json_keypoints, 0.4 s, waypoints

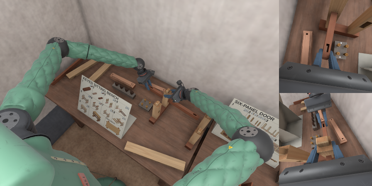R 833 115 184, -10 76 -64, 99 12 0, 40. L 816 268 124, 6 -49 -87, -99 -12 0, 20. Base. Camera 234 -222 1193, 38 40 -83, 71 -71 -1
{"right": {"points": [845.0, 23.3, 260.7, 803.8, 110.8, 183.7, 863.1, 118.2, 183.6]}, "left": {"points": [809.3, 326.6, 228.4, 796.5, 265.3, 124.1, 836.0, 270.0, 124.1]}, "base": [0.0, 0.0, 0.000]}

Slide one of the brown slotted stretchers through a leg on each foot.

{"right": {"points": [844.6, 23.6, 262.0, 823.4, 113.3, 184.5, 843.3, 115.7, 184.4]}, "left": {"points": [810.5, 316.0, 228.5, 807.7, 255.7, 124.3, 827.5, 258.1, 124.3]}}
